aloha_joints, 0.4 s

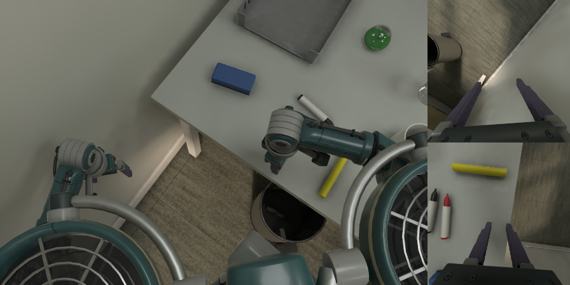R joints 89 28 -90 92 90 -99 18, 344 -128 800, -8 -13 -99, -74 68 -3, 33. L joints 62 47 -60 76 70 -93 23, 397 295 733, 0 0 -100, 0 100 0, 80. Torso joints 408. Camera 189 60 1605, 28 -5 -96, -17 -99 0
[1.088, 0.828, -1.055, 1.328, 1.225, -1.630, 0.406, 1.00, 1.559, 0.482, -1.567, 1.613, 1.575, -1.720, 0.307, 0.41, 0.408]

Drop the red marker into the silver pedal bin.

[1.088, 0.828, -1.055, 1.328, 1.225, -1.630, 0.406, 1.00, 1.532, 0.550, -1.532, 1.210, 1.518, -1.626, -0.126, 0.41, 0.409]
